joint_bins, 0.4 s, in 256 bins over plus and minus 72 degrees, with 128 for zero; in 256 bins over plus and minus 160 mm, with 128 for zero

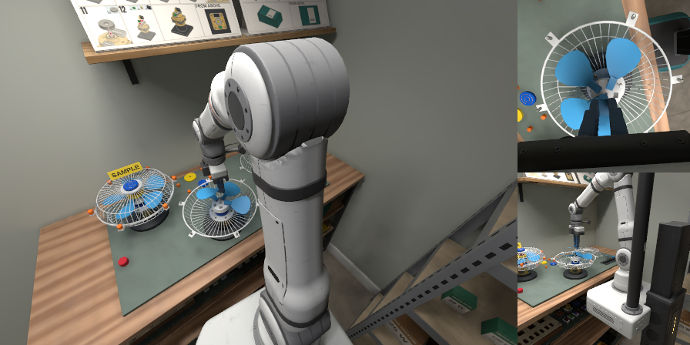R joints -1 8 119 -1 53 -82, 474 7 215, 0 -1 -100, -99 11 0, 13. Torso joints 519. Base. Camera -2 111 707, 66 -35 -67, -47 -88 0

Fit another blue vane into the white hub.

120 131 132 128 121 123 0 128 128 128 128
